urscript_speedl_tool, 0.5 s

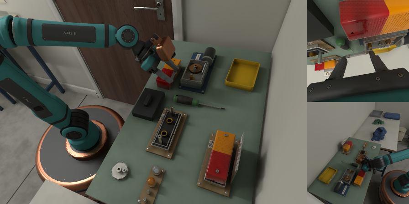R -7 599 609, 70 66 -29, 38 0 92, 62. Camera 693, -11 78 62, 99 14 0

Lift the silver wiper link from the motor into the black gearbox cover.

speedl(in_tool([0.099, -0.155, -0.093, 0.00, 0.00, 0.01]), a=5)
rq_move(134)
